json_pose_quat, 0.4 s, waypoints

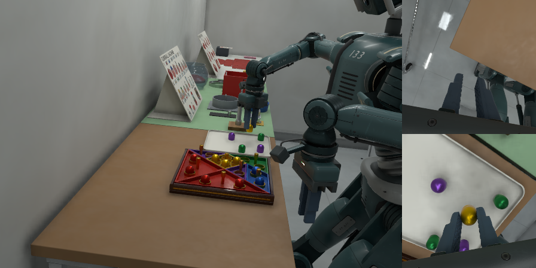R 352 -340 71, 0 0 -100, -72 -69 0, 24. L 244 395 122, 0 0 -100, 24 -97 0, 20. Base. Camera 401 1148 517, 8 -94 -32, -99 -11 8
{"right": {"position": [0.352, -0.340, 0.071], "rotation": [0.002, 0.920, -0.392, 0.000], "gripper": 0.024}, "left": {"position": [0.244, 0.395, 0.122], "rotation": [0.002, 0.993, 0.120, -0.002], "gripper": 0.020}, "base": [0.000, 0.000, 0.000]}

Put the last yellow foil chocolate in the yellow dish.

{"right": {"position": [0.375, -0.261, 0.097], "rotation": [0.003, 0.920, -0.392, -0.001], "gripper": 0.022}, "left": {"position": [0.244, 0.395, 0.121]}}
